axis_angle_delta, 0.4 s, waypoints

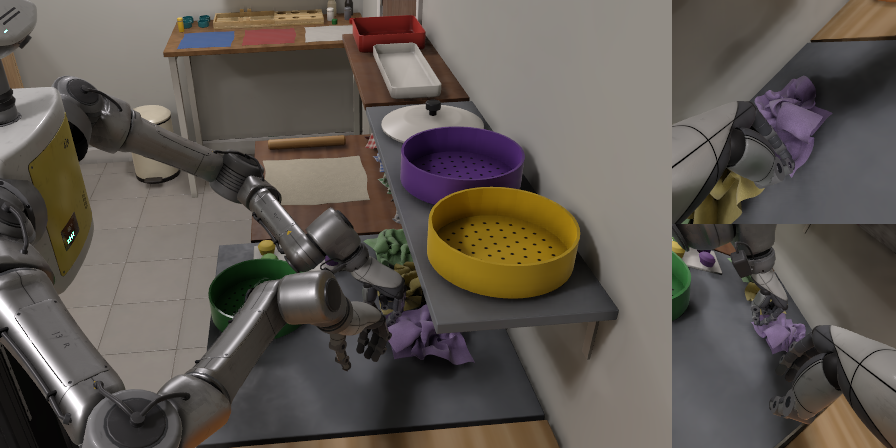R 610 -181 103, 0 0 -100, 77 64 0, 30, tips 15 28 134, 25 74 135, 6 74 135, -11 74 131. L 691 5 14, 0 0 -100, -96 26 0, 0, tips 18 -47 132, 18 -57 133, 7 -47 75, -11 -44 67. Base. Camera 524 -1027 919, 6 84 -54, 100 -9 -3

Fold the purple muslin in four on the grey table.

right position: 0.0 0.0 0.0; gripper: 3.0; thumb: 0.0 0.0 0.0; index: 0.0 0.0 0.0; middle: 0.0 0.0 0.0
left position: -0.1 0.1 0.3; rotation: 0.56 0.81 0.17 0.1; thumb: 0.2 -2.1 -0.9; index: 0.4 2.0 -1.0; middle: 0.0 0.0 -0.5; ring: 0.0 -0.1 -0.5
base: -0.1 0.0 0.0
